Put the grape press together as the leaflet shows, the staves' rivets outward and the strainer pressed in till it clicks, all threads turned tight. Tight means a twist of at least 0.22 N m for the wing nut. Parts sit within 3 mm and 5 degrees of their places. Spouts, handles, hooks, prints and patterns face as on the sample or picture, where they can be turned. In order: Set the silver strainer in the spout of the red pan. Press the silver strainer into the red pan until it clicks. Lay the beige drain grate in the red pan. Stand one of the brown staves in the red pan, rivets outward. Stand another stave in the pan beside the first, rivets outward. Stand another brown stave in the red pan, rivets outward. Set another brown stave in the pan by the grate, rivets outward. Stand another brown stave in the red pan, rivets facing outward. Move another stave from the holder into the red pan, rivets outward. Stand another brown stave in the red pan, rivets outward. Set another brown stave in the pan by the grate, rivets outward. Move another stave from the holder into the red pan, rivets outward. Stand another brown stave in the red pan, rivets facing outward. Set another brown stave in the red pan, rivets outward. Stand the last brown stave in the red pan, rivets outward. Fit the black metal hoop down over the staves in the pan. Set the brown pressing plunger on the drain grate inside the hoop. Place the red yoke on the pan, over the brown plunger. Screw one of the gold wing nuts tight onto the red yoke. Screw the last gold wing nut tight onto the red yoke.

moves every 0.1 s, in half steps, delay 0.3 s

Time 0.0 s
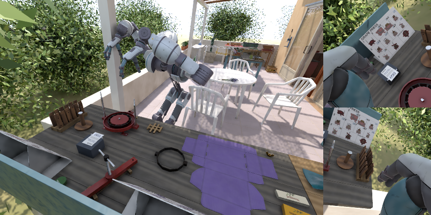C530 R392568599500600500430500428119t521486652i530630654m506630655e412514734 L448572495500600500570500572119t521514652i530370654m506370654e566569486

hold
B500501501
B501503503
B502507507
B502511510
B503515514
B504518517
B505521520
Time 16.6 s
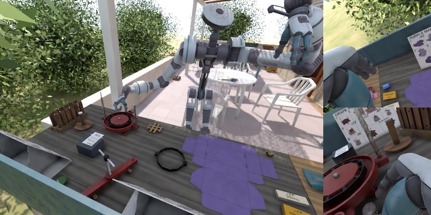C530 R415674533545557431416501446023t521528653i522588655m509554593e506642650 L635526417500600500513500599119t521514652i530370654m506370654e720543479

R506508492t500506500i501494500
Rt500505500i501494500
Rt500502499i500496499m500500499
Rt500508497i501491497m500500497
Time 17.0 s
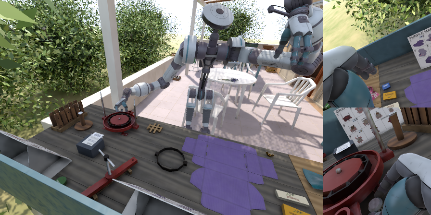C530 R418678528545557431416501446015t522533654i523583655m509554593e508644648 L635526417500600500513500599119t521514652i530370654m506370654e720543479

Rt501514496i502486496m500499496
Rt501515496i502486496m500499496
Rt501515496m500500496
Ri502486496m500500496
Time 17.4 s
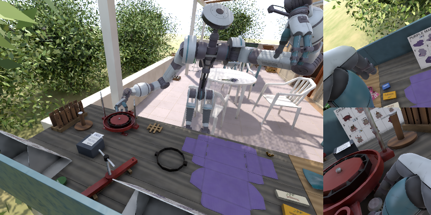C530 R419678528545557431416501446013t522534653i523581655m509554592e508644648 L635526417500600500513500599119t521514652i530370654m506370654e720543479

Rm500500496
Rm500500496
hold
R499496502m500500496
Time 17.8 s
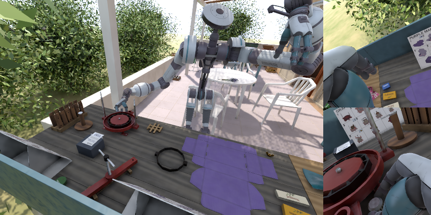C530 R419678528545557431416501446012t521535653i523581655m509554587e508644648 L635526417500600500513500599119t521514652i530370654m506370654e720543479

R497494505
R493488510m500500497
R490486515m500501498
R485480521
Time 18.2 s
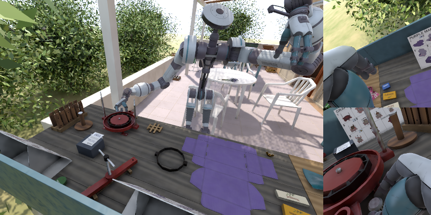C530 R418677528545557431416501446012t521535653i523581655m509554582e508644648 L635526417500600500513500599119t521514652i530370654m506370654e720543479

R483474525
R484464523m500501499
R488460521
R505464511498506499500
